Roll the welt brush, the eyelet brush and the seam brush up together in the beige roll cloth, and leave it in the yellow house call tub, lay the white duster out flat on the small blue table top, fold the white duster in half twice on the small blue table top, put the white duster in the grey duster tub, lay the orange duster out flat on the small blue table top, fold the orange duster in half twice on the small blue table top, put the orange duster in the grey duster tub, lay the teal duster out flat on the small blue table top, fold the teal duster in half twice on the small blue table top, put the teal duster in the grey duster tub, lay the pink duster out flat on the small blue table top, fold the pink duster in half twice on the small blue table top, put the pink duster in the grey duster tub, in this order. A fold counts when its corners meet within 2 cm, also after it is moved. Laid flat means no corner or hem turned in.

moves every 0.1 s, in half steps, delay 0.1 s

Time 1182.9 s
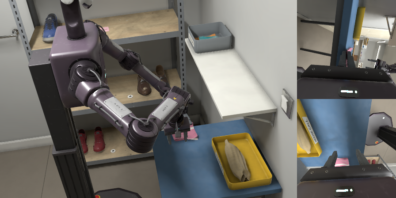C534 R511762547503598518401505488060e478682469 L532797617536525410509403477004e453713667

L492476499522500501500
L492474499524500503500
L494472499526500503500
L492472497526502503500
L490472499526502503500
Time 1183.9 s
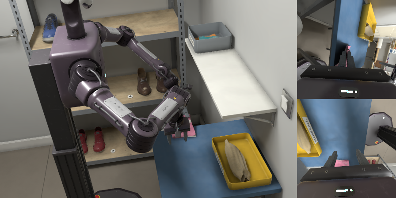C534 R511762547503598518401505488060e478682469 L528782617533566433513426434004e449688691

L477456503536500504500
L479454504534500504500
L479456504532500504500
L480456502528500503500
L481458504524498503500
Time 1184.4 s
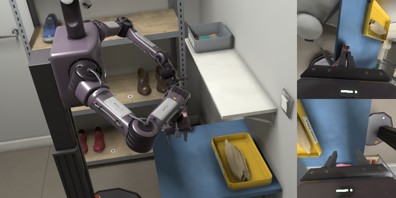C534 R511762547503598518401505488060e478682469 L522770618531585457515451414004e450679694

L483462506520496504500
L481464508518490504500
L479466510517484506500
L478468514517478506500
L480466516515472506500
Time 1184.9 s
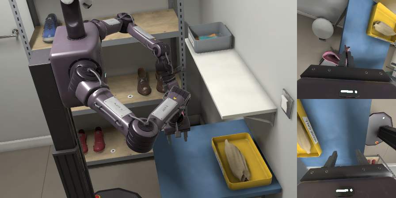C534 R511762547503598518401505488060e478682469 L517760621530592476526468409004e453675694

L480468518513468506500
L480470520513468506500
L481470522513466506500
L483470522511466505500e530476485
L487470523510466503500e530466485
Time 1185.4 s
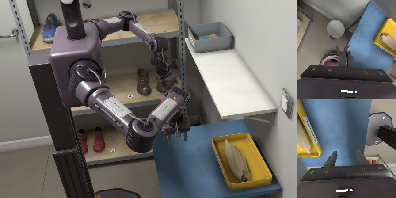C534 R511762547503598518401505488060e478682469 L512751626530595497554481418004e458670691

L489470523508466503500e528460483
L491470523506466503500e524460485
L493470521504466500500e519462490
L493474521502466498500e513468493
L495474522500466496500e507464493
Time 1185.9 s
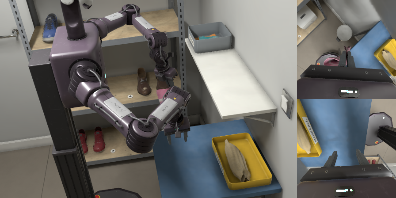C534 R511762547503598518401505488060e478682469 L510743632527596512577486438004e463660689

L495476522498464496500e505460495
L495480522496462496500e503456494
L495480522499464494500e503454492
L495478522499464494500e501452492
L493478521496464496500e499454490
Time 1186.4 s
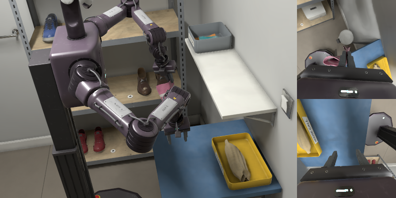C534 R511762547503598518401505488060e478682469 L509738639526595519593481468004e463648687

L495476524496464496500e497456492
L495476526499466494500e495460493
L495474526499468494500e493464493
L493470525498472496500e488466497
L493468525498476498500e484466498
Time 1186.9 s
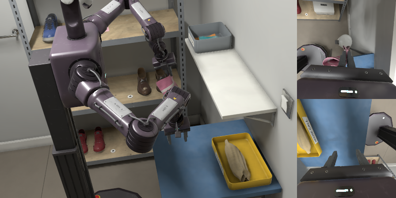C534 R511762547503598518401505488060e478682469 L509731645524594525597476500004e460636687

L495466528500482498500e480464502
L495464528500490498500e476464501
L497456528504498500500e476466501
L500448530507508505500e477458491
L506440531513516508500e481442478
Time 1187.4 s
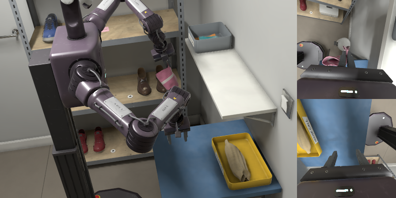C534 R511762547503598518401505488060e478682469 L508721653522593529596475509004e452626687

R498498500 L512430534519522508500e485440470
L516426534523524511500e486438462
L516424532523524511500e484444462
L517422530519524506500e483460474
L517424528518522504500e482472486
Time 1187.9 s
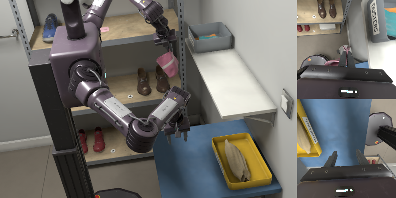C534 R511762547503598518401505488060e478682469 L512701662521589541597484484004e446611679

L517422528516522500500e477476489
L519416524516522498500e473476491
L520410522516522498500e471478493
L520408520515524496500e468480494
L520410520515522496500e468480494
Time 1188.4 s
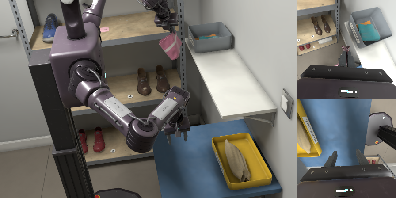C534 R511762547503598518401505488060e478682469 L518678669531582548591488461004e437604677

L520414520515520494500e475482491
L522422517513518495500e481486492
L524432517511516495500e489490493
L524450515508512497500e497494492
L524464515506506499500
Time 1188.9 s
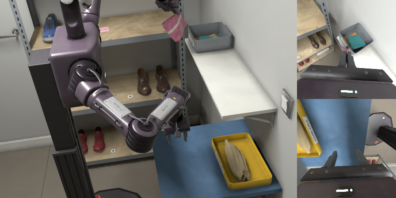C534 R511762547503598518401505488060e478682469 L525657674543575550583489445004e432601675

L528478515502502498500
L535488514
L541490515
L545492515
L547492514
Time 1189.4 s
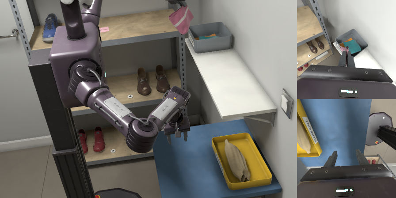C534 R511762547503598518401505488060e478682469 L535652679544574551582490443004e438601672

L549492514
L549492514
L543494511
L523496507
hold
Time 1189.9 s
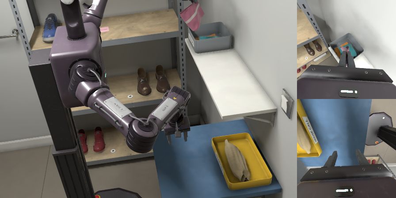C534 R511762547503598518401505488060e478682469 L549651682544574551582490443004e447602668

hold
hold
L496498500500502500500
hold
L502500500
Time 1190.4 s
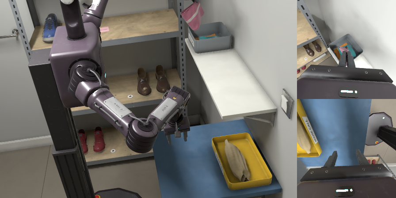C534 R511762547503598518401505488060e478682469 L549651682545574551581490443004e446602668

L514498504
L523496507
L522496505
L514498504
L504498502
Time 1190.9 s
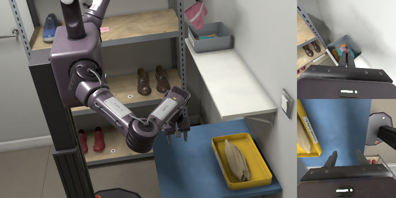C534 R511762547503598518401505488060e478682469 L554650684545574550581490442004e451603665

L498498500
hold
hold
hold
hold
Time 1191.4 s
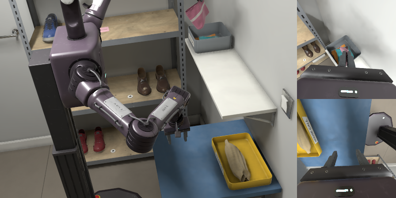C534 R511762547503598518401505488060e478682469 L554650684545574550581490442004e451603665

L498500502
hold
L496500502
L496500500
hold
